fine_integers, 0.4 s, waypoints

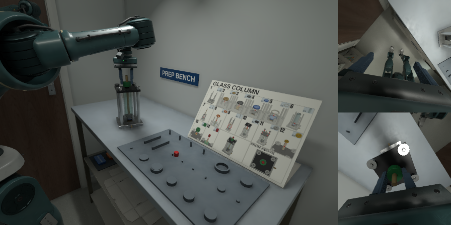R 512 -246 233, 0 0 -100, -42 91 0, 39. L 392 137 339, 0 0 -100, 0 -100 0, 110. Base. Camera -298 -676 412, 91 22 -36, 25 -97 3
51233,-24556,23330,6681,-30664,-5,3871,39242,13709,33865,-31413,-16,-13,11000,0,0,0

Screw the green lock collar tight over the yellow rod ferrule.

51419,-24491,23425,-7202,-30527,-34,2873,39310,13740,33836,-31418,-18,-1,11000,-1,-2,0
